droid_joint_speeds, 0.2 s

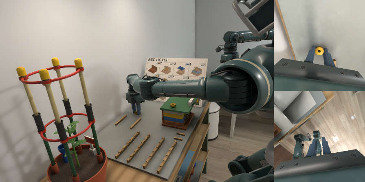R joints 118 63 -102 130 -72 92 65, 329 -228 194, 0 1 -100, 3 -100 -1, 18. L joints 84 28 -94 51 -90 81 -57, 613 255 27, 1 1 -100, -99 -15 -1, 28. Torso joints 301. Base. Camera -236 798 566, 77 -51 -37, -58 -80 -11

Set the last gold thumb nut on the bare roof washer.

[0.00, 0.00, 0.00, 0.00, 0.00, 0.00, 0.00, 0.84, 0.24, 0.17, 0.04, 0.47, 0.03, 0.25, 0.85, 1.00, 0.000, 0.000, 0.000, 0.00]
